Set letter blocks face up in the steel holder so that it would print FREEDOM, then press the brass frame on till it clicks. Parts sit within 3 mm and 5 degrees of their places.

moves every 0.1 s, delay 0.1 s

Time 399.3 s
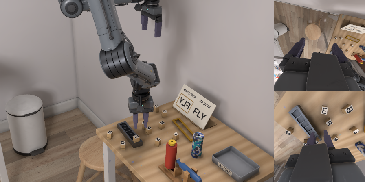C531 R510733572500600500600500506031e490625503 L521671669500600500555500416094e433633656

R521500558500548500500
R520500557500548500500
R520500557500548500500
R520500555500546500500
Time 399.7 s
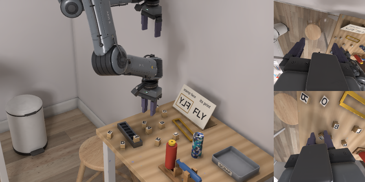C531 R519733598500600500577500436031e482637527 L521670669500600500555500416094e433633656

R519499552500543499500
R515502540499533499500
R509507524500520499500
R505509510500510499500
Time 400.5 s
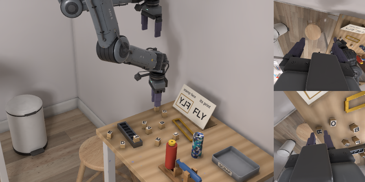C531 R527737619500600500525500403031e483638554 L521670669500600500555500416094e433633656

hold
R500504499
R500508499
R500511500
R500513501
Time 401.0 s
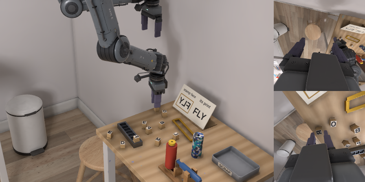C531 R527739619500600500525500403031e483638555 L521671669500600500555500416094e433633656

R500512501
R500508500
hold
hold
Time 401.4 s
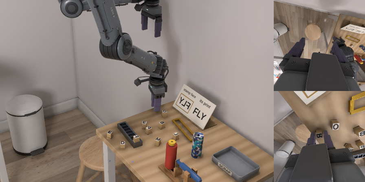C531 R527744619500600500525500403031e485637558 L521670669500600500555500416094e433633656

hold
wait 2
R500501499
hold
hold
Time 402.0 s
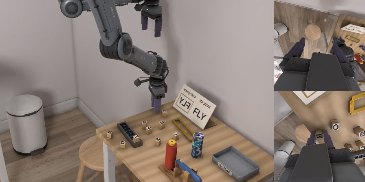C531 R527744619500600500525500403031e485637558 L521670669500600500555500416094e433633656

hold
R500499500500500500483
hold
hold
hold
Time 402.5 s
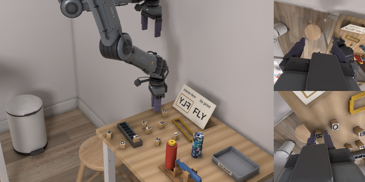C531 R527744619500600500525500403025e485637558 L521670669500600500555500416094e433633656

hold
hold
R500498501500500500493
R500492501
R500484499
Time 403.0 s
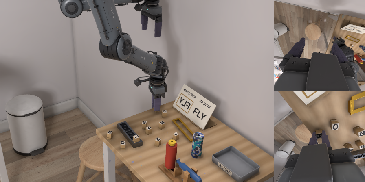C531 R527743619500600500525500403019e485638558 L521670669500600500555500416094e433633656

R499475497500501500504
R495474490500507500500
R490481478500516500500
R483490463500525501500
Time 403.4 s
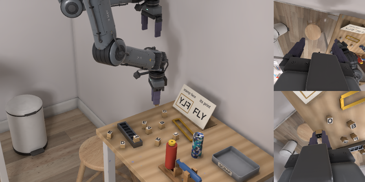C531 R526733616500600500518500402019e480639551 L521670669500600500555500416094e433633656

R478496452500532501500
R475500446500537500500
R475501444499539500500e454493467
R475501445499538500500
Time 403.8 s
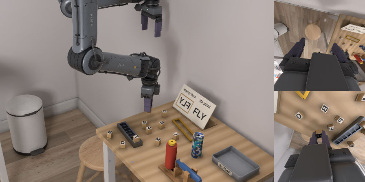C531 R516731595500600501468501405019e461640537 L521670669500600500555500416094e433633656

R476501445499538500500
R476501448500536500500
R478500453500533499500
R484500463499525500500
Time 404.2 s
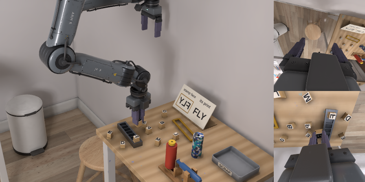C531 R505731572500600501422500437019e439634530 L521671669500600500555500416094e433633656

R491502479499514500500
R498506491500506500500
R500513496500502500500
R500516498
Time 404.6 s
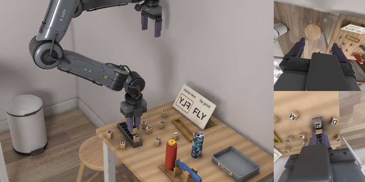C531 R501733563500600500411500454019e430631532 L521670669500600500555500416094e433633656

R501512500
R501507501
hold
hold
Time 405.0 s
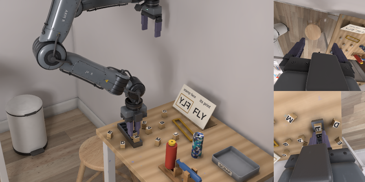C531 R502738563500600500411500454019e432632533 L521670669500600500555500416094e433633656

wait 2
R500501499
R500503499
R500504500
R500504500
R500505499
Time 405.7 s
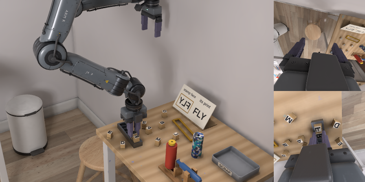C531 R502739563500600500411500454019e433633533 L521670669500600500555500416094e433633656

R500505500e504501497
R500504500
R500502499
hold
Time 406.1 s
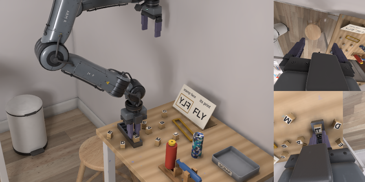C531 R502741563500600500411500454019e434633533 L521670669500600500555500416094e433633656

hold
R500502499500500500512
hold
hold
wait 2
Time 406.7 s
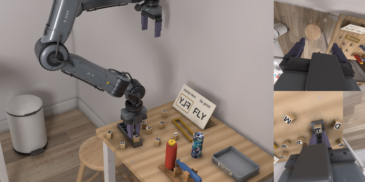C531 R502741563500600500411500454022e434633533 L521671669500600500555500416094e433633656

hold
R500497500
R500492500
R499487501500499500500
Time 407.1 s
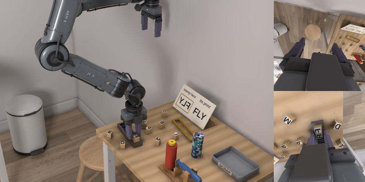C531 R502741563500600500411500454031e434633533 L521670669500600500555500416094e433633656

R496482501500498500500
R487484503500490500500
R472492506500477500500
R459498508500467500500
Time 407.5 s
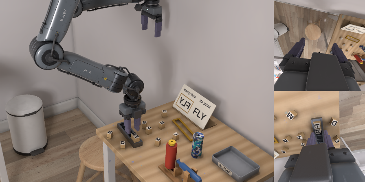C531 R499734564500600500415500448031e430631530 L521670669500600500555500416094e433633656

R453500509500463500500
R460503508500468500500e513491465
R474508505500480500500
R488509503500490500500
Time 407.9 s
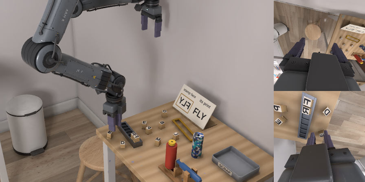C531 R481734567500600500451500413031e432626513 L521671669500600500555500416094e433633656

R496508502
R500506501
hold
hold
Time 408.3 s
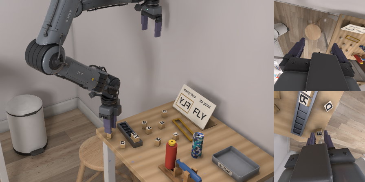C531 R478737568500600500459500409031e434626512 L521670669500600500555500416094e433633656

hold
R500503499
R500507499
R501512500
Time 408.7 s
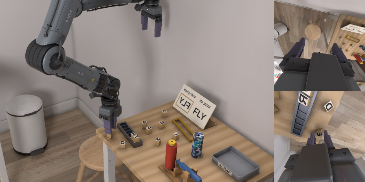C531 R478739568500600500458500409031e434627513 L521671669500600500555500416094e433633656

R501514501
R500511500
R500507500
R500504499
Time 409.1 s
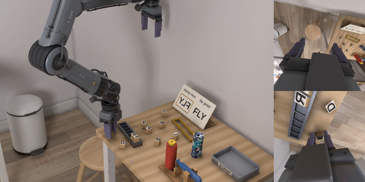C531 R478743568500600500458500409031e436628515 L521670669500600500555500416094e433633656

hold
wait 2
R500500501500500500483
hold
R500500500
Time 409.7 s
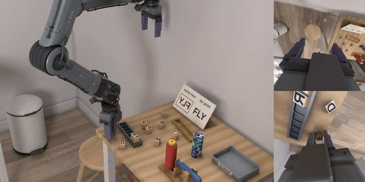C531 R478744568500600500458500409031e436629515 L521670669500600500555500416094e433633656

hold
hold
hold
R500497500
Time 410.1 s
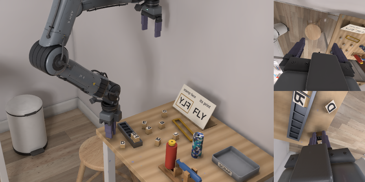C531 R478744568500600500458500409020e436629515 L521670669500600500555500416094e433633656

R500491500500500500493
R500484500500499500500
R500475500500498500500
R503474500500492500504
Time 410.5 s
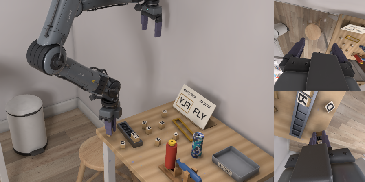C531 R478739568500600500459500409019e435627514 L521670669500600500555500416094e433633656

R506481500500481500500
R510489500500468500500e526499480
R513495500500458501500e537502481
R514499500500453501500
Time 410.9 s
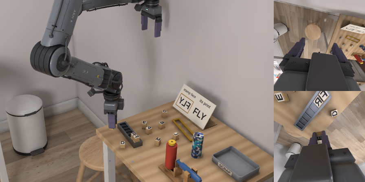C531 R481731568501600500495500400019e440625506 L521671669500600500555500416094e433633656

R514500501500452500500
R514501501500452500500
R515501500500452501500
R515500500500452501500
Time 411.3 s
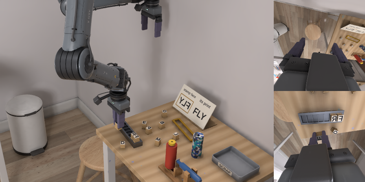C531 R487731568501600500564499423019e458626499 L521671669500600500555500416094e433633656

R514500500500452500500
R514500500500452500500
R514500500500452501500
R514500500500454501500
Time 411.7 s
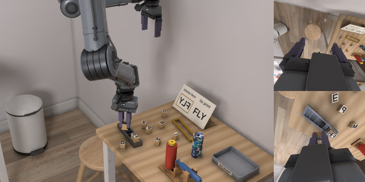C531 R494731568500600500599500487019e476624498 L521671669500600500555500416094e433633656

R512500500500458500500
R509500500500468500500
R505501500500482500500
R502506500500492500500
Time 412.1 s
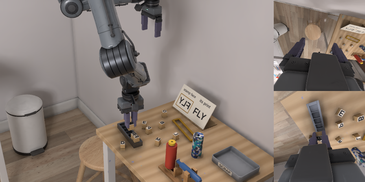C531 R499731568500600500591500542019e490622499 L521670669500600500555500416094e433633656

R502513499
R501515498
R500512499
R500507500
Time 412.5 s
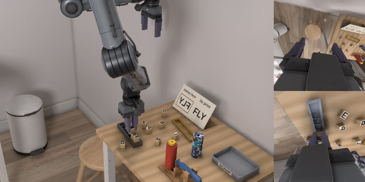C531 R499737567500600500589500545019e491623501 L521670669500600500555500416094e433633656

hold
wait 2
R500500500
R500501500
R500503500500499500500
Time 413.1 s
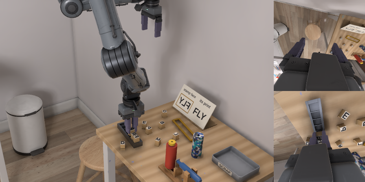C531 R499738567500600500589500545019e491623502 L521670669500600500555500416094e433633656

R500504500
R500505500
R500505500
R500505500
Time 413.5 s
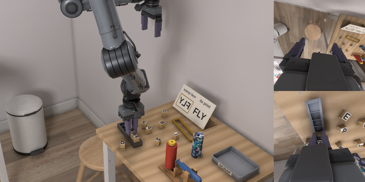C531 R499740567500600500589500546019e491624503 L521670669500600500555500416094e433633656

R500504500
hold
hold
R500501500500500500512
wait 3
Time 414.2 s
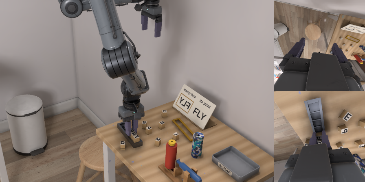C531 R499741567500600500589500546019e490624504 L521671669500600500555500416094e433633656

hold
hold
R500497500
R500493500
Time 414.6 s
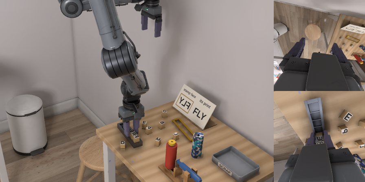C531 R499741567500600500589500546031e490625504 L521670669500600500555500416094e433633656

R500487500500501500500
R501482501500503500500
R503484503500512500500
R506492508500524500500
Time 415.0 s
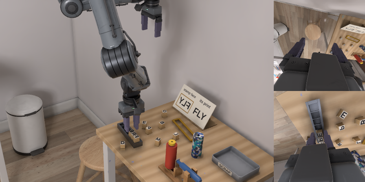C531 R500735568500600500591500542031e491623501 L521670669500600500555500416094e433633656

R507498512500536501500
R510500514500544500500
R511500515500548500500
R511500516500550500500
